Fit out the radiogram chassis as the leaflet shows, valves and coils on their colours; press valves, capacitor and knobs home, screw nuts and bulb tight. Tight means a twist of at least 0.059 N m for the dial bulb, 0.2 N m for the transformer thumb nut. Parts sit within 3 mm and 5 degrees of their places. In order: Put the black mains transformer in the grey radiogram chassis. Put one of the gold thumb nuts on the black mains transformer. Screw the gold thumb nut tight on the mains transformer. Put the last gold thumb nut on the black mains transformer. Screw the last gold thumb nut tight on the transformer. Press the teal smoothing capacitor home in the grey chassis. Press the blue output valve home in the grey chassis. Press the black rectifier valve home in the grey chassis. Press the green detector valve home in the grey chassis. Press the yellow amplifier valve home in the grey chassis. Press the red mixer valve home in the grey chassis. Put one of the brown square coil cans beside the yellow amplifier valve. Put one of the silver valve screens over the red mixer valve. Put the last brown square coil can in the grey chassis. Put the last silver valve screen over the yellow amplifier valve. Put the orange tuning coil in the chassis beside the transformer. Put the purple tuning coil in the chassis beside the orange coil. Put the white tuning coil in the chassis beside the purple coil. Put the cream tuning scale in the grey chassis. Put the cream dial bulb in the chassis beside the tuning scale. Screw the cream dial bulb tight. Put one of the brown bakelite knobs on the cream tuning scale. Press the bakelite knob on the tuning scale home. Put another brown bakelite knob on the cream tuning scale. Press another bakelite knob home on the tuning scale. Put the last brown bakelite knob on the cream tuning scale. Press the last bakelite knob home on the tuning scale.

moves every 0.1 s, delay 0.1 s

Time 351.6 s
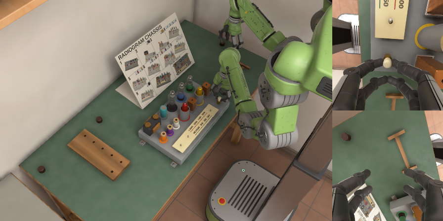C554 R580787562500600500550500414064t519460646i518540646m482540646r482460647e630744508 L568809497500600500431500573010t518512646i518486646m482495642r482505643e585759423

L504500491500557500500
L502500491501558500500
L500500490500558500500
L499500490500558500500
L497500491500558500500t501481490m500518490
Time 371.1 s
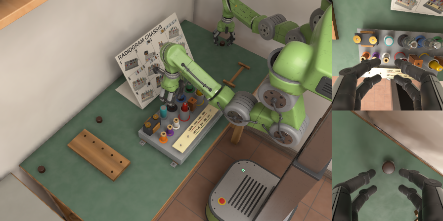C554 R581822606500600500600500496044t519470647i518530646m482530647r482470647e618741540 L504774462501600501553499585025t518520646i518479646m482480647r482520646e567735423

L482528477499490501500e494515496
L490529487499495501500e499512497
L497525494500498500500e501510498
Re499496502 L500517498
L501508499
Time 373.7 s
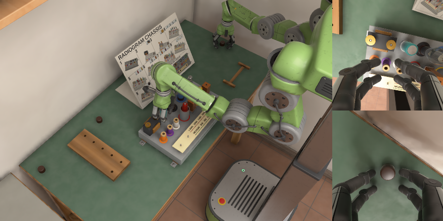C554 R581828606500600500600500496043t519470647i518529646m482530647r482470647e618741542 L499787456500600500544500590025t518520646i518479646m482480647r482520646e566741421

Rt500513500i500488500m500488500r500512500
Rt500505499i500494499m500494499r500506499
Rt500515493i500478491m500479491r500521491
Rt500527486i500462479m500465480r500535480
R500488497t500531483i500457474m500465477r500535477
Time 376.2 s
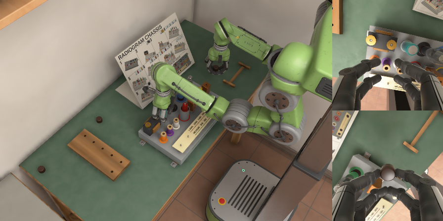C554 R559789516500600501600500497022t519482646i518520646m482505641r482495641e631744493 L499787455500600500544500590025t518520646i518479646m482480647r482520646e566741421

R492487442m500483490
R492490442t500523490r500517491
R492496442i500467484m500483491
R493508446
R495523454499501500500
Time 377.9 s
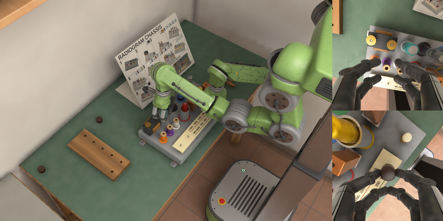C554 R553803474500600500600500497022t519482646i518520646m482505642r482495642e628754486 L499787455500600500544500590025t518520646i518479646m482480647r482520646e566741421

R502500502
hold
hold
hold
R500501500499500500500
R499503501
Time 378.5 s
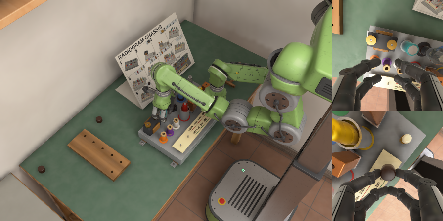C554 R554803474500600500600500497022t519482646i518520646m482505642r482495642e629754486 L499787455500600500544500590025t518520646i518479646m482480647r482520646e566741421

R499506501498501501500
R499509501
R500508500
R501506500
R501505500
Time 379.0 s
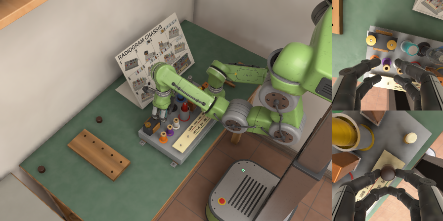C554 R553806475500600498600500496022t519482646i518520646m482505642r482495642e628756486 L499787455500600500544500590025t518520646i518479646m482480647r482520646e566741421

R502505500
R502506500
R501507499
R501505500
hold
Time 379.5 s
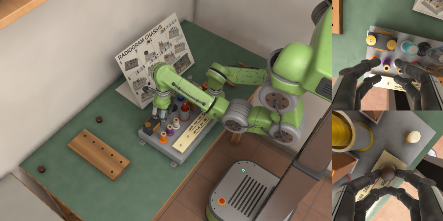C554 R553810475499600498600501496022t519482646i518520646m482505642r482495642e629757486 L499787455500600500544500590025t518520646i518479646m482480647r482520646e566741421

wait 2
R501501500t500511496i500483494m500492496r500508496
Rt500499500i500499500m500499500r500501500
Ri500501500m500501500r500499500
Rt500499500i500501500m500501500r500499500
Rt500499500i500501500m500502500r500498500
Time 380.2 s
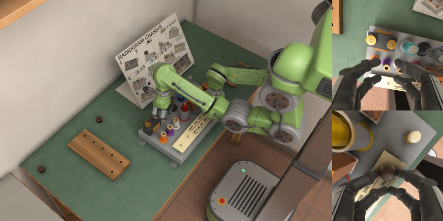C554 R553810475499600498600500496027t518480646i518522646m482507642r482493642e629757486 L499787455500600500544500590025t518520646i518479646m482480647r482520646e566741421

Rt500498500i500502500m500502500r500498500
Rt500494500i500506500m500512502r500488502
R502497500t500495500i500505500m500514503r500486503
R502490500t500498500i500502500m500513503r500487503
R501483500i500498500m500508502r500492502
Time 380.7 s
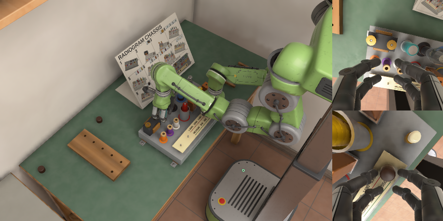C554 R553809475499600498600501496037t518474646i518527646m482521645r482480645e629757486 L499787455500600500544500590025t518520646i518479646m482480647r482520646e566741421

R501482500
R502486501
R502492500m500501501r500498501
hold
Rm500501500
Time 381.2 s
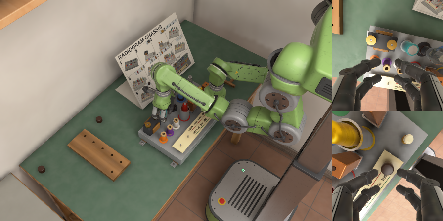C554 R553803475499600498600501496034t518475646i518525646m482525647r482475647e629755486 L499787455500600500544500590025t518520646i518479646m482480647r482520646e566741421

hold
Rt500502500i500498500m500497500r500503500
R502499501t500504500i500496500m500495500r500505500
Rt500504500r500505500
Rt500504500i500496500m500495500r500505500
R501500500t500504500i500496500m500495500r500505500
R501501500t500504500i500496500m500495500r500505500
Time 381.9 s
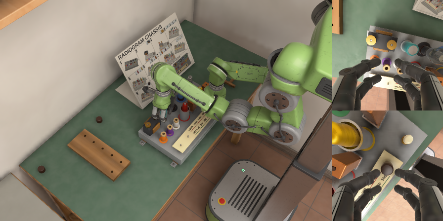C554 R553803475499600498600501496026t518480646i518521646m482520646r482480647e629754486 L499787455500600500544500590025t518520646i518479646m482480647r482520646e566741421

Rt500504500i500496500m500495500r500505500
R501501500t500504500i500496500m500495500r500505500
Rt500504500i500496500m500495500r500505500
R501501500t500504500i500496500m500495500r500506500
R501501500t500504500i500496500m500495500r500506500
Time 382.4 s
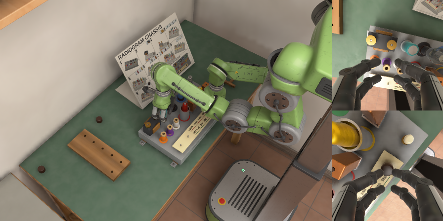C554 R553803475499600498600500496012t518487646i518515646m482512647r482488647e629755486 L499787455500600500544500590025t518520646i518479646m482480647r482520646e566741421

R502505500t500504501i500496501m500495500r500506500
R502508500t500504501i500496501m500495500r500505500
R501511500t500505500i500495500m500496500
R502513499t500505500i500494500
R502514499
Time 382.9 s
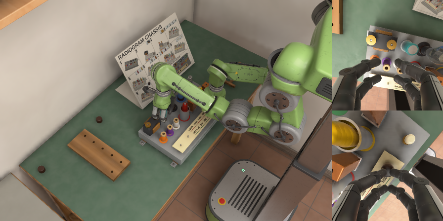C554 R553805475499600498600501496003t519493647i518512647m482507647r482493648e629755486 L499787455500600500544500590025t518520646i518479646m482480647r482520646e566741421

hold
Ri500494500
hold
R504510501t500498499i500497500m500501499r500499499 Lt500503500i500497500m500496500r500503500
R504490503t499491499i500504500m500507499r500493499 L500503500t500509500i500492500m500491500r500509500
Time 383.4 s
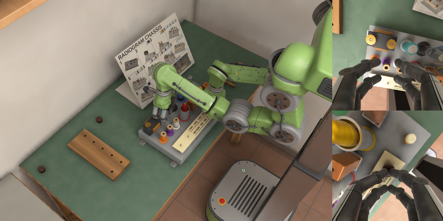C554 R552805475498600500600502496000t519494647i518510647m482507648r482493648e628755486 L499787455500600500544500590025t518520646i518479646m482480647r482520646e566742421

R503467507t499484499i500512500m500512499r500488499 L500506500t500509500i500491500m500491500r500509500
R501449517498502500500t500482500i500518500m500517500r500483500 L501505500
R505450528499504499500t500486500i500515500m500516500r500484500
R507461541500505499500t500493500
R508472551500506500500t500498500m500505500r500495500
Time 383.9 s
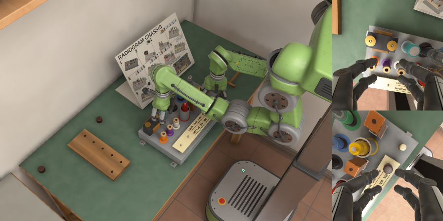C554 R554788483500600498600500492037t518473646i518526647m482525647r482475647e628746488 L499789455501600500544500590044t518530647i518470646m482471647r482530646e566742421

R507481557500507500500
R507486559501507499500
R507488559501507499500
R508487559501507499500
R510486559501508500500
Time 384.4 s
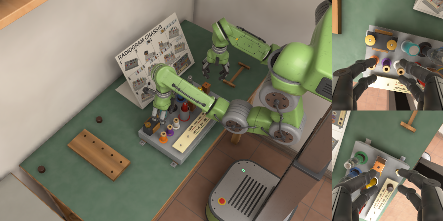C554 R556779512500600497598500481040t518472646i518528647m482528647r482472647e627739495 L499789455500600500544500590044t518530647i518470646m482470647r482530646e566742421

R512486558501508500500
R515487557501508500500
R517487556502508500500
R520487555502508500500
R523486555501508500500
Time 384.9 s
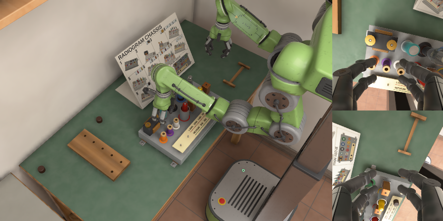C554 R562773542500600498594500467040t518472646i518528647m482528647r482472647e624733504 L499789455500600500544500590044t518530647i518470646m482470647r482530646e566742421

R526486553501508499500
R529486551501509499500
R532486549502509500500
R534486548502509500500
R536486546501508500500
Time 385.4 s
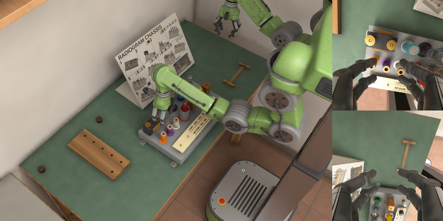C554 R576766568500600499589500454040t518472646i518528647m482528647r482472647e625727515 L499789455500600500544500590044t518530647i518470646m482470647r482530646e566742421

R538486545501508500500
R538487542501508499500
R537487540501508499500
R533489535501507500500
R527490529501506500500
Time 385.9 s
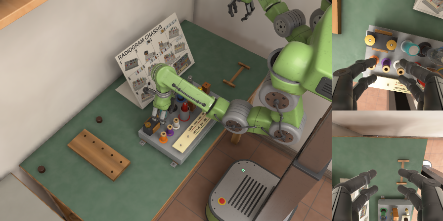C554 R594760591500600499581499441040t518472646i518528647m482528647r482472647e628720528 L499789455500600500544500590044t518530647i518470646m482470647r482530646e566742421

R520493520501505500500
R514494513
R507497506
R503498501501501499500
hold
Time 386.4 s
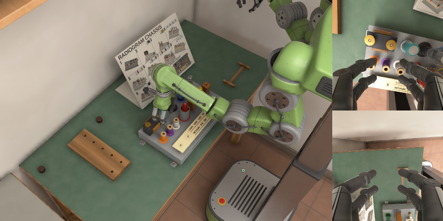C554 R602757600499600499578500437040t518472646i518528647m482528647r482472647e630718532 L499789455500600500544500590044t518530647i518470646m482470647r482530646e566742421

hold
hold
hold
R500499498
R500499497
hold
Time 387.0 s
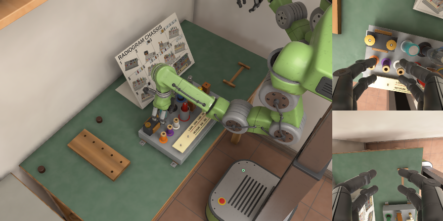C554 R602757600500600500577500436040t518472646i518528647m482528647r482472647e630718532 L499789455500600500544500590044t518530647i518470646m482470647r482530646e566742421

hold
hold
B502502500
B510509500
B520519499
B531529499
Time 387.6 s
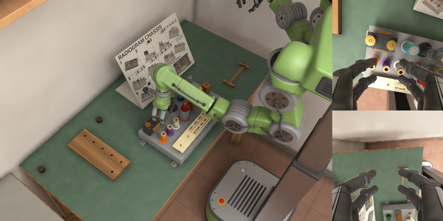C554 R600757599500600500577500436040t518472646i518528647m482528647r482472647e625718531 L497788455500600500544500590044t518530647i518470646m482470647r482530646e561742421

B538537499
B544542499
R495500499 B546544499
B547544499
B543541499
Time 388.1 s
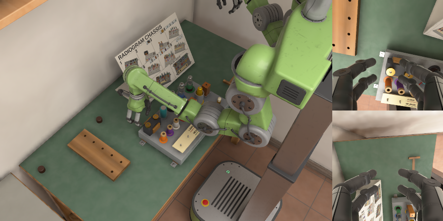C554 R569757596501600500577499436040t518472646i518528647m482528647r482472647e595718528 L466789452501600500544500590044t518530647i518470646m482470647r482530646e531742417

B537535499
B528527499
B518517500
hold
hold
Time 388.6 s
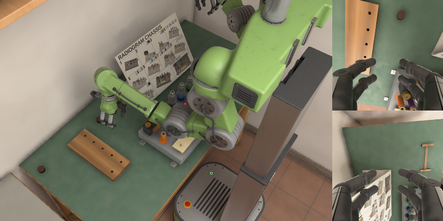C554 R549757594501600500577499436040t518472646i518528647m482528647r482472647e578718526 L446789450501600500545499589044t518530647i518470646m482470647r482530646e514742415

hold
hold
hold
hold
hold
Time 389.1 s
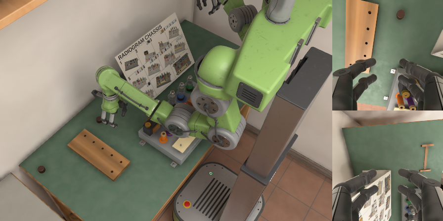C554 R551757594500600500577500436040t518472646i518528647m482528647r482472647e578718526 L448789451500600500545500589044t518530647i518470646m482470647r482530646e514742416

hold
hold
hold
L500501501
L490512511500499500500
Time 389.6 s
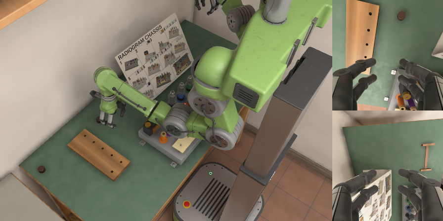C554 R550757594500600500577500436040t518472646i518528647m482528647r482472647e578718526 L447789450500600500545500589044t518530647i518470646m482470647r482530646e514743416

L480524523500498500500
L475530529500497500500
L474531531501497501500
L475530530501497501500
L477529529501497501500
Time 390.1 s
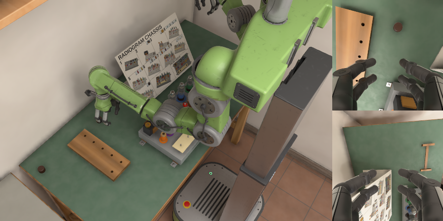C554 R550757594500600500577499436040t518472646i518528647m482528647r482472647e578719526 L436802463501600499541500591044t518530647i518470646m482470647r482530646e501746425

L479527526
L482527522501498502500
L488526515
L493525509
L497520504502499501500
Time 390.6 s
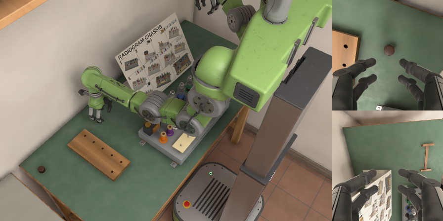C554 R550757594500600500577500436040t518472646i518528647m482528647r482472647e578719526 L427816474501600499538501593044t518530647i518470646m482470647r482530646e491745433

L499514501
L500507499
hold
hold
hold
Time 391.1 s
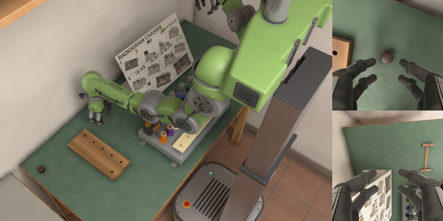C554 R550757594500600500577500436040t518472646i518528647m482528647r482472647e578718526 L426821475500600500537500593044t518530647i518470646m482470647r482530646e491746433

L500508498
L500516498500500501500
L500517498
L500511499
L501506499
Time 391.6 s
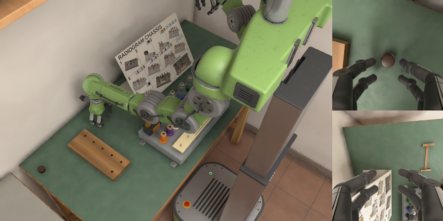C554 R550757594500600500577500436040t518472646i518528647m482528647r482472647e578718526 L426827475500600500537500593044t518530647i518470646m482470647r482530646e490747434

hold
hold
hold
Lt500495500i500505500m500506500r500495500
Lt500489500i500511500m500511500r500489500
Lt500488500i500511500m500512500r500488500
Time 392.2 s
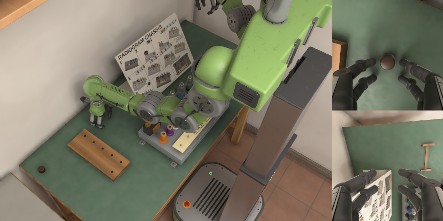C554 R550757594500600500577500436040t518472646i518528647m482528647r482472647e578718526 L426828475499600500537500593038t518527647i518472646m482473647r482527646e490747434

Lt500496500i500505500m500501500r500496500
Lt500491496i500515495m500514494r500486495
Lt500478489i500533483m500531483r500470484
Lt500467481i500546470m500543471r500458472
Lm500530479r500470479
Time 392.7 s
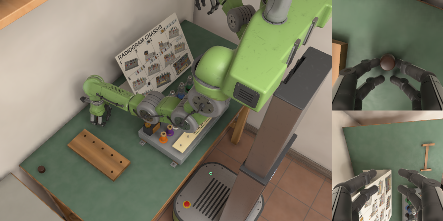C554 R550757594500600500577500436040t518472646i518528647m482528647r482472647e578718526 L426828475499600500537500593022t518518645i518481645m482495640r482505640e490747434

L501488500500499500500t500467481i500545471m500529480r500470480
L503467502500497500500t500468482m500529481
L506454506500492500500
L511454511500487500500
L514459515499483499500t500469483i500544473m500528481r500471480
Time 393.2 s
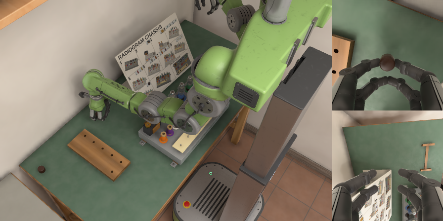C554 R550757594500600500577499436040t518472646i518528647m482528647r482472647e578718526 L427815477499600500530500595021t518517645i518481645m482496640r482505641e493745433

L515462517499482499500i500544474r500472481
L515463517500481499500
L515464517500481499500t500470484i500543474m500527482r500473482
L515463516500481499500
L515463516500481499500
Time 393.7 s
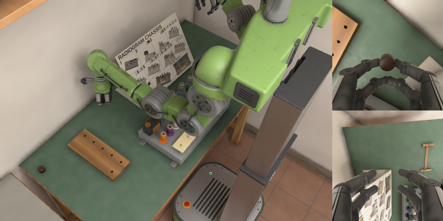C554 R550757594500600500577499436040t518472646i518528647m482528647r482472647e578718526 L434796486499600500498500600021t518517645i518480645m482496640r482505641e495740437

L514464515500482500500t500471485i500543475m500526483
L512468514499484500500i500542475r500474483
L511476512499487499500
L509487510500489499500
L507499506500492500500
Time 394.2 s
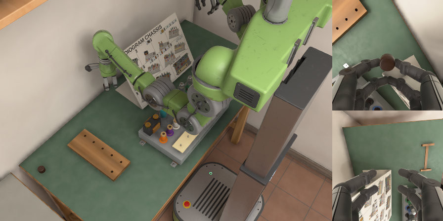C554 R550757594500600500577500436040t518472646i518528647m482528647r482472647e578718526 L441781493499600499470500596021t518517645i518480645m482496640r482505641e496735442

L504508502500496500500
L501509499
hold
hold
hold
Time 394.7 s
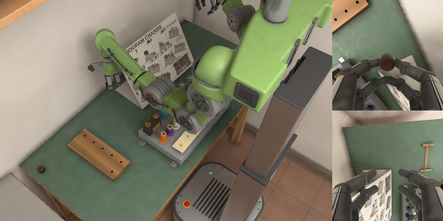C554 R550757594500600500577500436040t518472646i518528647m482528647r482472647e578718526 L442783495499600499465500594021t518517645i518480645m482496640r482505641e497736442

hold
B492503500
B479508500
B464513500
B453517499
